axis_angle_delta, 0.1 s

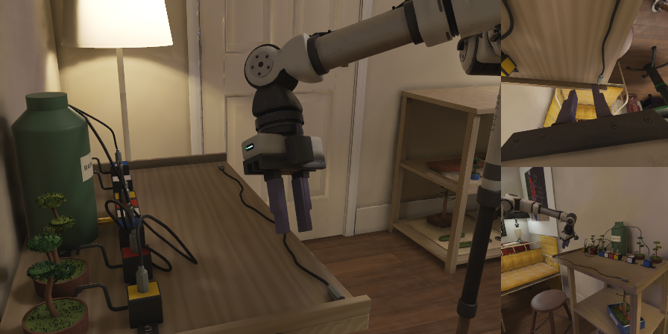R 633 351 93, -14 48 -86, -81 -56 -18, 28. Base. Camera 669 924 361, 4 -95 -31, -100 -4 0

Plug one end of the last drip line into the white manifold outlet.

position: -2.2 0.5 -1.9; rotation: 0.42 0.76 -0.49 10.1
base: 0.0 0.0 0.0
